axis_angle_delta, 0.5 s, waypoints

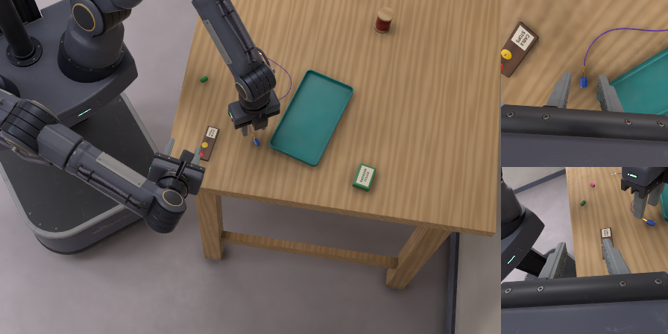R 455 208 939, -68 51 -52, 68 70 -21, 50. L 448 393 849, -1 0 -100, 14 99 0, 37. Camera 1112 -21 2438, -33 21 -92, 50 87 1

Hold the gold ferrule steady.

right position: 0.0 0.4 -0.2; rotation: 0.22 0.67 -0.71 2.2
left position: 0.0 0.0 -0.4; rotation: -0.04 -0.99 0.09 0.2
